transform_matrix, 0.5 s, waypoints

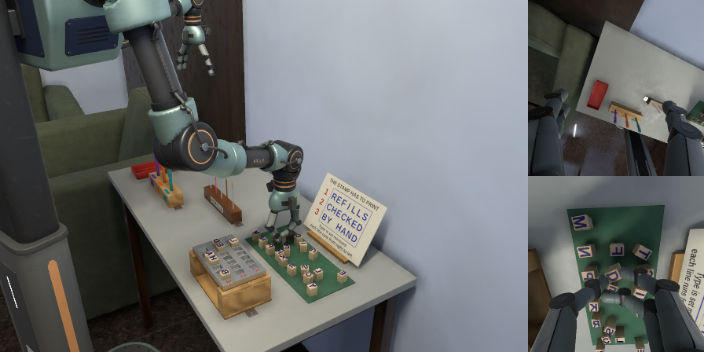R 400 -339 49, 0 0 -100, 94 -34 0, 2, tips 0 -18 146, 12 12 145, -12 -12 128. L 657 237 375, 0 0 -100, 0 -100 0, 126, tips 0 75 145, 12 -74 147, -12 -74 147. Base. Camera -433 -934 733, 70 56 -44, 62 -78 -1
right matrix: 0.341 0.940 0.002 0.400 0.940 -0.341 -0.003 -0.339 -0.002 0.003 -1.000 0.049; gripper: 0.002; thumb: 0.000 -0.018 0.146; index: 0.012 0.012 0.145; middle: -0.012 -0.012 0.128
left matrix: 1.000 0.000 -0.003 0.657 0.000 -1.000 0.002 0.237 -0.003 -0.002 -1.000 0.375; gripper: 0.126; thumb: 0.000 0.075 0.145; index: 0.012 -0.074 0.147; middle: -0.012 -0.074 0.147
base: 0.000 0.000 0.000

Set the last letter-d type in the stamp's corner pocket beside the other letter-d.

right matrix: -0.194 0.981 -0.006 0.354 0.981 0.194 0.001 -0.319 0.002 -0.006 -1.000 0.110; gripper: 0.001; thumb: 0.000 -0.013 0.145; index: 0.012 0.006 0.142; middle: -0.012 -0.012 0.129
left matrix: 1.000 0.001 -0.004 0.656 0.001 -1.000 0.003 0.237 -0.004 -0.003 -1.000 0.375
